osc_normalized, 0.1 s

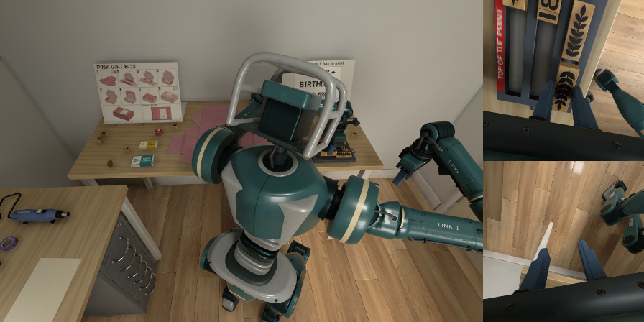R 341 -359 147, 1 0 -100, -86 50 0, 42. L 471 -94 60, 0 1 -100, -86 -50 0, 25. Base. Camera -391 -123 801, 60 33 -72, 47 -88 -1

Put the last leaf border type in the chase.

[0.000, 0.000, 0.000, 0.000, 0.000, 0.000, 0.23, -0.005, -0.002, -0.013, 0.000, 0.000, 0.000, 0.65, 0.000, 0.000, 0.000]
